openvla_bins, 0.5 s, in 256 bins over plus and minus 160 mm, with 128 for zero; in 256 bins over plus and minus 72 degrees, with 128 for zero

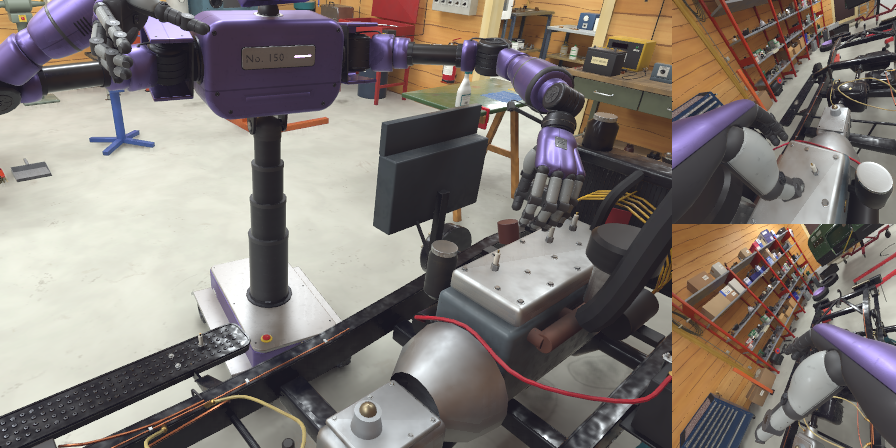R -365 -392 1084, 78 53 -33, -60 48 -65, 168, tips 26 -19 216, 37 182 218, 7 183 219, -22 184 213, -49 181 180. L 523 -36 1432, -27 88 40, 9 -39 92, 99, tips 27 -19 218, 37 -142 219, 7 -145 219, -22 -145 213, -48 -150 191. Camera 1677, 5 -88 -47

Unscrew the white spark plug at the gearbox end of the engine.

128 128 128 128 128 128 255 128 128 128 128 128 128 128 128 128 128 128 128 128 128 128 117 142 134 124 161 136 118 128 122 128 128 132 128 128 134 128 128 134 128 128 135 128
